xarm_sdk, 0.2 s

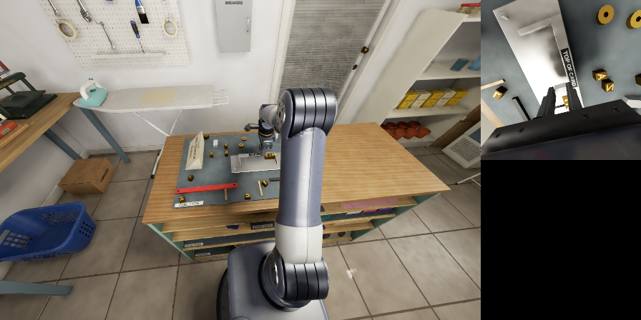R 573 -33 71, 0 0 -100, 100 -2 0, 23. Base. Head -6 49. Camera 19 145 655, 66 -7 -75, -11 -99 0
arm.set_servo_cartesian([573.1, -32.7, 70.7, 180.0, 0.0, 88.8])
arm.set_gripper_position(177)
base.move(0.0, 0.0, 0.0)
head.move(-6.3, 48.6)

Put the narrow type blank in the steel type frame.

arm.set_servo_cartesian([574.2, -33.9, 62.6, 180.0, -0.2, 88.8])
arm.set_gripper_position(86)
base.move(0.1, -0.1, 0.0)
